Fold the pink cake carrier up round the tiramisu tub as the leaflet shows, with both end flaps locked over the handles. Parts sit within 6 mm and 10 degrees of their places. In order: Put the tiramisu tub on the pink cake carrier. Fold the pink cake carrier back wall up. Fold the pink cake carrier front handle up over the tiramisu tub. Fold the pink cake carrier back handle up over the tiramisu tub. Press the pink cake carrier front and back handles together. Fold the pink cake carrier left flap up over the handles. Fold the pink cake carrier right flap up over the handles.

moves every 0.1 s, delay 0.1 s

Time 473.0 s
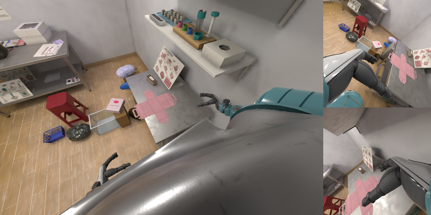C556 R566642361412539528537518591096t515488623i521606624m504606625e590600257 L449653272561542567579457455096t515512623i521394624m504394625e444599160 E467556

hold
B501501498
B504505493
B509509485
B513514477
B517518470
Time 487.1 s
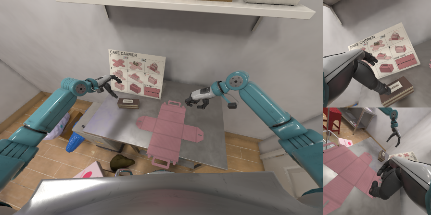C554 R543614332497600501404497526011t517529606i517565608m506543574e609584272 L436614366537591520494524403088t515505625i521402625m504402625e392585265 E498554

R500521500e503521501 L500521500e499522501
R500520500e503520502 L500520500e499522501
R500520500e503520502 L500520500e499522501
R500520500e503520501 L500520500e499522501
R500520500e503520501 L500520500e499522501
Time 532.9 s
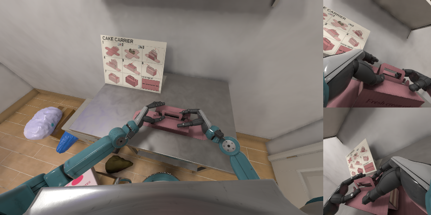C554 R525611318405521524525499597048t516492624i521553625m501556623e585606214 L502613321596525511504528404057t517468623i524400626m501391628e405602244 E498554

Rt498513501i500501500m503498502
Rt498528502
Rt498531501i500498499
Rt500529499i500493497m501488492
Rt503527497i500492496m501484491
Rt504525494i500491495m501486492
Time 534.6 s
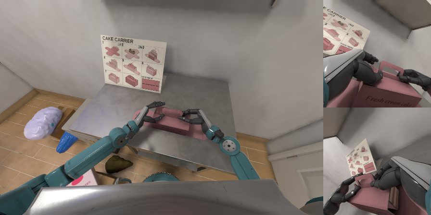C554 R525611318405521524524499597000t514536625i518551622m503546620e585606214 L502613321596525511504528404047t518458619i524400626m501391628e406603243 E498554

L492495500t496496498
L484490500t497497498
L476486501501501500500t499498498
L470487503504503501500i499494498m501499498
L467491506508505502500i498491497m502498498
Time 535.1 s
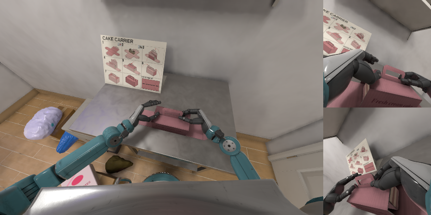C554 R525610318405521524524499597000t515536625i518551622m503546619e585606214 L492608322596526510502530405043t514453616i524399626m501391628e394594246 E498554

L466498510513509504500i498491497m502497497e464448540
L467502511518512506500e477454538
L469504510520514507500m501499499
L471505509521516507500
L473506509521516507500
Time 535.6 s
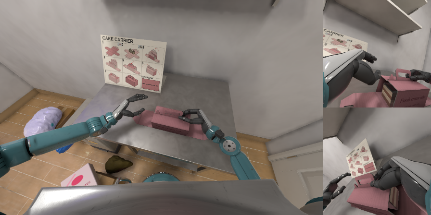C554 R525610318405521524524499597000t515536625i518551622m503546619e585606214 L476608326594533501482556419048t514453616i522392623m504389625e383573263 E498554

L474507510521516508500
L475507510521516508500
L477507509520516509500
L482508507518516511500
L487509506517516513500
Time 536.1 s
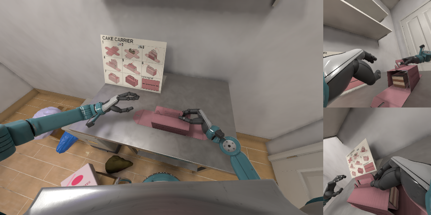C554 R525610318405521524524500597000t515536625i518551622m503546619e585606214 L461613330585552489449576459048t514453616i522392623m504389625e388569274 E498554

L492511505516517515500
L494512504515517516500
L495513503514516517500
L496513503514516517500
L496512503514515516500
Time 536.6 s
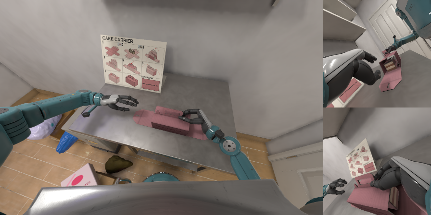C554 R525610318405521524524500597000t515536625i518551622m503546619e585606214 L456620332564575484423564496048t514453616i522392623m504389625e396564284 E498554

L496511503513514514500
L497508501509511511500
L499505501506507507500
L500503501503503503500
hold
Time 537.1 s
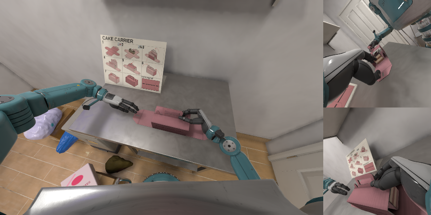C554 R525610318405521524524500597000t515536625i518551622m503546619e585606214 L454625333545589488414546523048t514453616i522392623m504389625e398560288 E498554

L500500500
hold
Lt501499500i500498499
Lt511495500i500494497m500497499
Lt532484495i502483491m500488496
Lt543471484i503474483m500474490
Lt535461470i505469475m501466482
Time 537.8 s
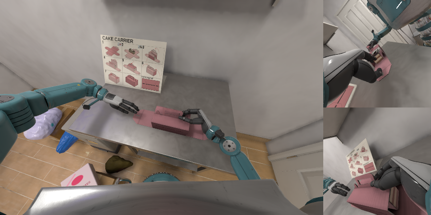C554 R525610318405521524524500597000t515536625i518551622m503546619e585606214 L454625333544589488414546523048t536444615i523382619m504381623e398560288 E498554

Lt509456462i503481483m501476486
Lt497470472m500486488
Lt495486486i500497497
Lt501502502i497507507m500504503
Lt498515510i491538523m499542521
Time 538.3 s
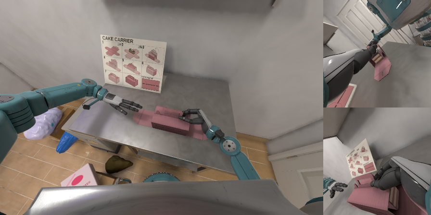C554 R525610318405521524524500597000t515536625i518551622m503546619e585606214 L454625333544589488414546523028t559398575i526360602m504349604e398560288 E498554

Lt488529513i491570526m500589507
Lt476540507i495577513m502594469
Lt468541496i499551501m503559450
Lt477529493i501524497m502519463
Lt486517494
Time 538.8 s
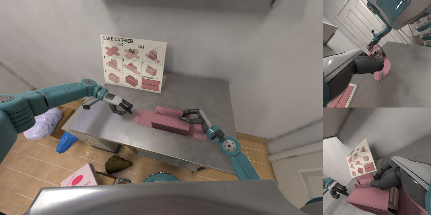C554 R525610318405521524524500597000t515536625i518551622m503546619e585606214 L454625333544589488414546523000t531443585i516445626m506455582e398560288 E498554

Lt494507498
R500503500501500500500 L501502500t497502498i500504499
R499503500507500499500 L503511500t498502499i500503499
R499504500514500497500e522492507 L505520499500500501500
R500505501516500495500e515495506 L505519499
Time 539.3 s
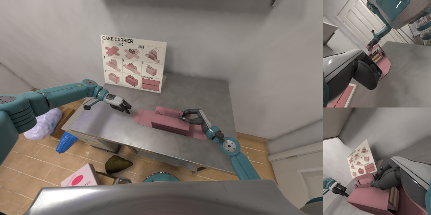C554 R525610318405520525524492597000t515536625i518551622m503546619e590604215 L455628333544589488414546523000t521455581i517451625m506456575e401563289 E498554

R500506502515501495500t502527489i502493498e489504497 L504513499501500502500
R500504502511501497500i502490496e477507492 L504509499
R500502500t500526489i502486494e484504495 L504506499
Rt497525489i501484492e494502498 L504504499i500501500
Rt496525489 L505505499
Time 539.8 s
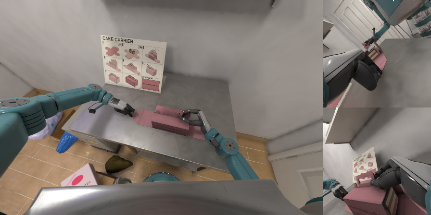C554 R525611318407520529523473593000t518538625i520553624m503545619e586606214 L457633333543590489413544523000t521456580i517454624m506456575e402565289 E498554

Rt494525489 L504504499499500497500
L502503499498500493500i499497501
L500501499497500490500
L500498499497500489500i499496501
L501495500497500488500
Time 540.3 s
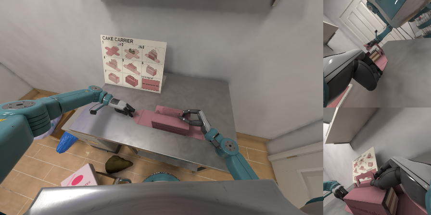C554 R525611318407520529524473593000t517538625i519553623m503545619e586606214 L458633332552584487419554521000t521456580i518455624m506456575e406569289 E498554

L502493500497501488500
L504491499497501489500i499496502
L507489498497500489500
L507491498497500491500i499493502
Li498488504
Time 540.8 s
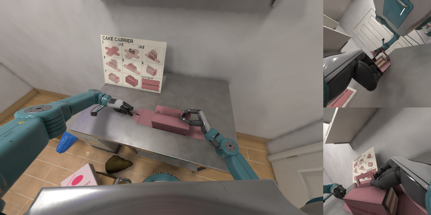C554 R525611318407520530524473593000t517538625i519553623m503545619e586606214 L459628331568571482431570518000t521456580i519460621m506456575e413574290 E498554

Li498486505
hold
Li497486505
Li497486505
Li498487504
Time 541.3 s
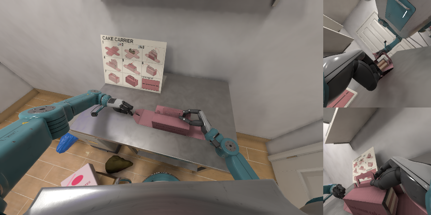C554 R525611318407520529524473593000t517538625i519553623m503545619e586606214 L460627331569570481433572518000t521456580i517450625m506456575e414574290 E498554

Li499492502
hold
Li499498500
Li500501499
Li500502499
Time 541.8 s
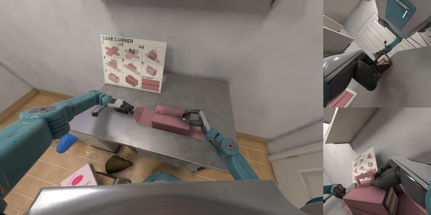C554 R525611318407520529524473593000t517538625i519553623m503545619e586606214 L460627331569569481433572518000t521456580i516442627m506456575e413574290 E498554

Li500504499
R499502501501500499500 L502498500500500499500i501505499
R498502501503500499500 L509488498499500496500i501505499
R498502500506501498500 L516477495498499493500i500504499
R498503499507500498500 L521473494498499493500i500504499
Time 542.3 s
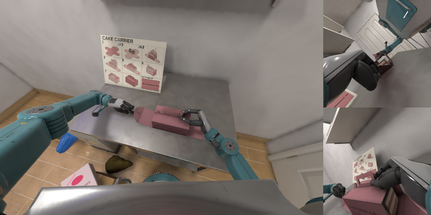C554 R525611318407520531523468592000t517538625i519553623m503545619e582607213 L464622330573565481437576516000t521456580i517450625m506456575e408573288 E498554

R498503499508500498500 L524476494499500495500i501504499e484489497
R499503500508500498500 L529479493500500499500i501505498e487487499
R499502501507500498500e488502500 L533480492501500503500i501505498
L535483490501500505500i501504498
L536488491501500506500i500502499
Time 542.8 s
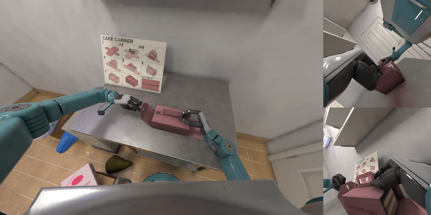C554 R525612318407519533522457588000t517538625i519553623m503545619e575608212 L479611326574565481437576517000t521456580i518458622m506456575e401566288 E498554

L532494492502500506500
L525498494502500505500
L513500497501500503500
L504500499
hold
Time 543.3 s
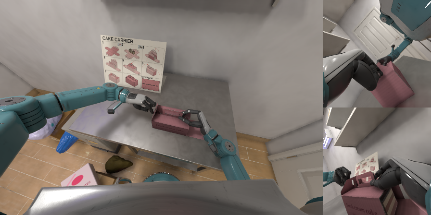C554 R525612318407519533522457588000t517538625i519553623m503545619e575608212 L491609323567572482431570518000t521456580i519460621m506456575e402563290 E498554

hold
R498502500e500500500 L505501499501500504500
Re503500500 L509502498502500508500
R498502500501500500500 L509503498502500509500
L508505498502500509500i499496502
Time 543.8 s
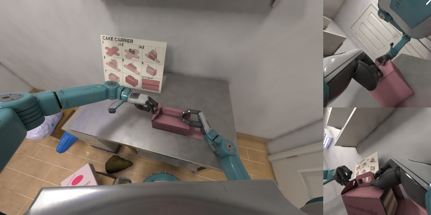C554 R525612318407519533522456587000t517538625i519553623m503545619e576608212 L493609323561578484425563520000t521456580i519463620m506456575e402560291 E498554

L507506498502500508500
L505507499502500507500i499495503
L503507499502500506500i499496502
L502506500502500506500
L502505500i500498500
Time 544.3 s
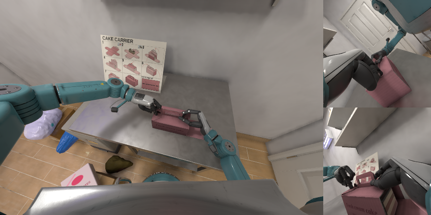C554 R525612318408519533522456587000t517538625i519553623m503545619e575608212 L495611322550586487417552522000t521457580i518457623m506456575e404555294 E498554

Li499495501
L500505500500500501500i499494501
Li499493502
L501505500i499493502
R498502500501500498500e503499500
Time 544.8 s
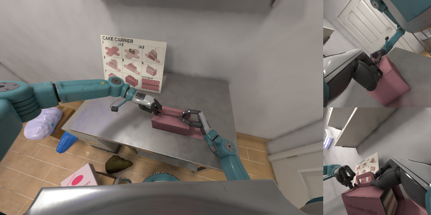C554 R525612318408519533522456587000t517538625i519553623m503545619e575608212 L495612322548587487416550522000t521457581i518456623m506456575e404554294 E498554

R498500499508501489500e508498500 Li498492502
R497499497516502481500e504498498 Li498492502
R497499495522503477500 Li498491502
R497500495524504477500e480501491
R497501496521504482500e478502492 Li498491502
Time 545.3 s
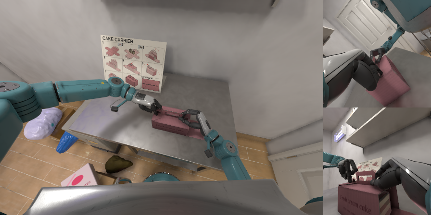C554 R525612317420536548506425566000t518539624i518556624m504544619e574608210 L495612322548587487416550522000t521457580i518455623m506456575e404554294 E498554

R497501496515503488500t498523490i502486494 Li498493502
R498501499503500497500t496522490i502484493
R499501502491498507500t493522491m501496497 Li498492502
R499501505479496516500t489522490m501497498
R500501507471495523500t487522490 Li498492502
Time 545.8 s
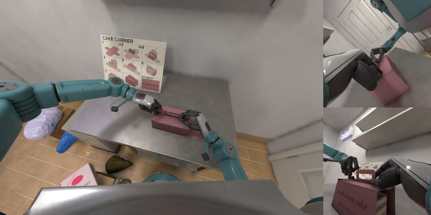C554 R525612317417535544509431572000t520539625i521555624m505546619e575607210 L495612322548587487416550522000t521456580i518455624m506456575e404554294 E498554

R500502506466497527500i500484492m500494496e548491517 Li498491502
R499502505464500526500e561483524
R497501504468500519500
R497500502474500511500t499525490i495493497 Li498491503
R499502501484501505500t502525491i494491497 Li498490503
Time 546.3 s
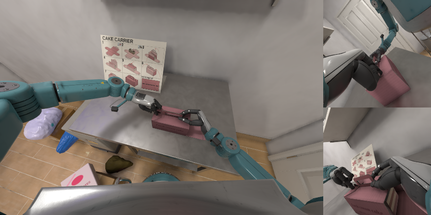C554 R524611318406521526524488596000t512535625i526548621m502549621e609595228 L495612322548587487416550522000t521456580i517452624m506456575e404554294 E498554

R500503500493501501500t506525491
R500504500t507525491i496490496 Li498494501
Rt508525491i496489494m503490494 Li499494501
Rt507507498i499500500m499505503 Li499496501
Rt511483500i504508501m498510502 Li499497501
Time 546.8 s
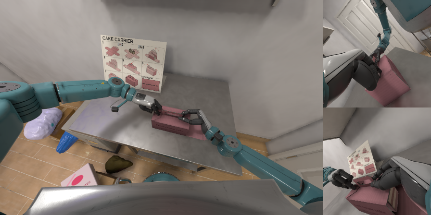C554 R525611318406521525524493597000t513535625i519548622m503549621e613591232 L495612322548587487416550522000t521456580i516447626m506456575e404555294 E498554

Rt512474501i503508501m498510501 Li499499500
Rt509464500i504507500m498509499 Li500501500
Rt498472499i505509501m497510501 Li500502499
Rt492479497i504512502m496513503 Li500503499
Rt490483495i502511502m495516506 Li500504499
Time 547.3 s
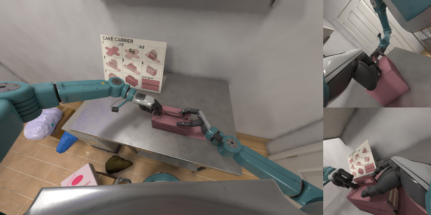C554 R525611318406521525525494597049t521496625i526563624m501558620e613591232 L495612322549587488416550522000t521456580i516447626m506456575e404555294 E498554

Rt493488496m495516505 Li500503499
Rm494516505
Rm494517504 Li500503499
Rm495516504 Li500503499
Rm495513503 Li500504499
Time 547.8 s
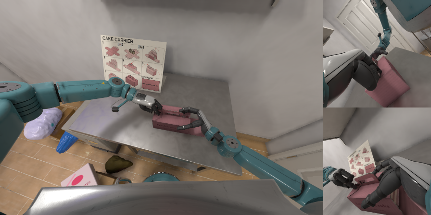C554 R525611318406521525524493597070t514484621i527569625m499569626e613591232 L496612322549586488416550522000t521456580i517449625m506456575e404555294 E498554

Rm496509502 Li500503499
R501504503m497505501 Li500504499
R502501503m498501500 Li501505498
R504497502m499498499
R511490500m500496497
R519483497m501494496e515483493 Li501507498
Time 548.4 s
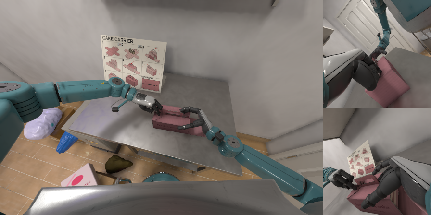C554 R527609317406522526525494597069t514484621i527569625m498567625e616588232 L496612322549586487417550522000t521456580i517448625m506456575e404555294 E498554

R526482495502498499500i499501500 Li501508497
R531485494506496497500t501502501i497501500m503500501
R532494494511493493500t501503501i496502500m503503503 Li501506498
R532502493515491490500t501503501m503503503e467525459 Li502511496
R532508493519489488500i497501500m503502501e466525473
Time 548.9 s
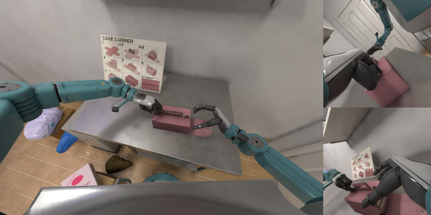C554 R543604314406528520514478597067t515486622i523571625m502566625e612589216 L496612322549586487417550522000t521456580i517449625m506456575e404555294 E498554

R531509493521488487500 Li501508497
R529509494521487487500t500501501 Li501508497
R528508494521487487500
R528508494521487486500 Li501507497
R527509494521486486500
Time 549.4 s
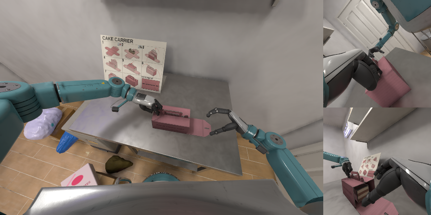C554 R560610309412545513483443580066t515488623i521571625m504567625e605596215 L496612322549586487417550522000t521456580i517452625m506456575e404555294 E498554

R523510496519485485500
R517511498517485483500 Li501506497
R512512499515485481500
R508512500513485480500 Li501505498
R506513500512485480500e516488517 Li502509496
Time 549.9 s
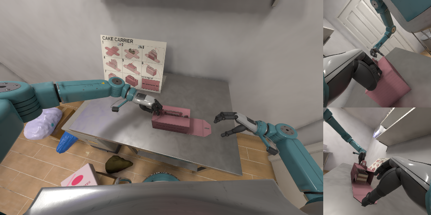C554 R570617307430571507440435547066t515488623i521571625m504567625e611593225 L496612322549586487417550522000t521456580i517451624m506456575e404555294 E498554

R505513500512485480500 Li501505498
R505513500511486480500 Li502511495
R505512499510487482500 Li501507497
R504509499508490486500 Li502513494
R502506500506494491500 Li501509496
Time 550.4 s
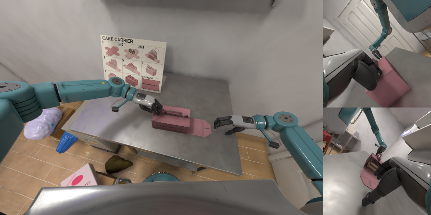C554 R573624307452587508415451521066t515488623i521571625m504567625e616588232 L496612322549586487417551522000t521456580i518452624m506456575e404555294 E498554

R501503500503497495500 Li502514494
Li501510496
Li502511495
Li503512494
hold
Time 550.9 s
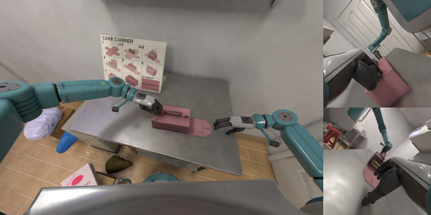C554 R573625307456589509413455517066t515488623i521571625m504567625e617588232 L496611322549586487417551522000t521456580i518454624m506456575e404555294 E498554

Rt514506502i501510501m500504502 Li502511495
Rt545535498i502532498m500516504
Rt559566481i504557483m500550500
Rt540587461i504554477m501574481 Li502511494
Rt500582455i503537476m501560478 Li501513493
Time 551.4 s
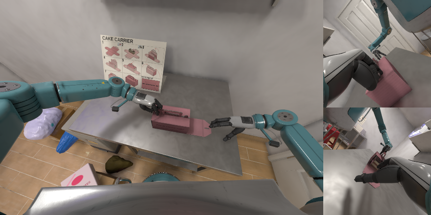C554 R573625307455589509413455517058t577549607i525626613m504617626e617588232 L496611322549586487417551522000t521456580i518456623m506456575e404555294 E498554

Rm501534478 Li503514493
Rt484523486m500510491
Rt491504500i498495505m500498501
Rt495489509i491465524m499467518
Rt488474512i491432528m500417509 Li503511494
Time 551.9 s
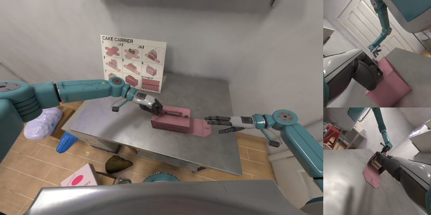C554 R573625307455589509413455517023t559597581i523631609m504640614e617588232 L496611322549586487417551522000t521456580i518458622m506456575e404555294 E498554

Rt477462507i495422517m502404469
Rt467456497i499441502m502434450 Li502510495
Rt476469494i501469496
Rt487483494i500490498m501497486
Rt494495496 Li502509496
